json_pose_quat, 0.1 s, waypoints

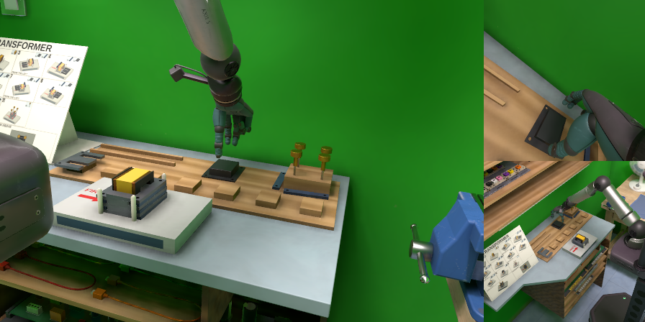R 718 -36 75, 0 0 -100, 100 7 0, 82, tips 15 -2 124, 24 95 125, 6 95 125, -10 40 66, -22 39 59. Base. Camera -103 -341 361, 89 29 -34, 33 -94 6
{"arm": {"position": [0.718, -0.036, 0.075], "rotation": [0.001, 0.682, 0.731, 0.001], "gripper": 0.082, "thumb": [0.015, -0.002, 0.124], "index": [0.024, 0.095, 0.125], "middle": [0.006, 0.095, 0.125], "ring": [-0.010, 0.040, 0.066], "little": [-0.022, 0.039, 0.059]}, "base": [0.000, 0.000, 0.000]}

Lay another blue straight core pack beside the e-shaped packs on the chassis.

{"arm": {"position": [0.718, -0.036, 0.096], "rotation": [0.000, 0.685, 0.728, 0.005], "gripper": 0.083, "index": [0.024, 0.096, 0.125], "middle": [0.006, 0.096, 0.125], "ring": [-0.010, 0.040, 0.065], "little": [-0.021, 0.039, 0.059]}, "base": [-0.001, -0.001, 0.000]}
